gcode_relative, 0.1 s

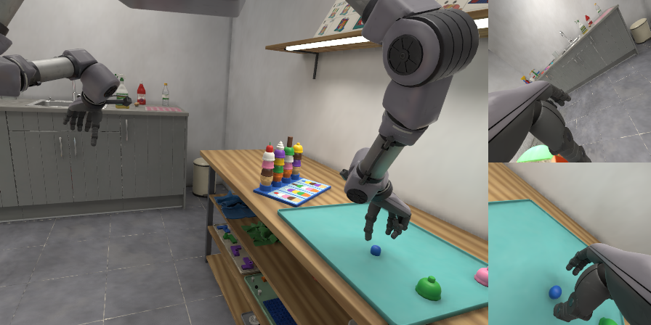R 73 -529 847, 0 0 -100, 34 -94 0, 64, tips 15 7 125, 24 86 126, 5 86 126, -11 40 66, -27 38 59. L 312 333 1008, 9 21 -97, -76 -61 -21, 96, tips 15 12 123, 26 -105 124, 5 -106 125, -16 -106 122, -40 -102 103. Base. Camera -623 -117 1211, 96 -5 -27, -3 -100 8

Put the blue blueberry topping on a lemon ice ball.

T1 G91 G1 X0.4 Y1.2 Z-10.1 A0.0 B0.0 C0.0 S46.6
T1 M100 (thumb) 0.0 3.5 0.0
T1 M100 (index) 0.0 -3.3 0.0
T1 M100 (middle) 0.0 -3.7 0.0
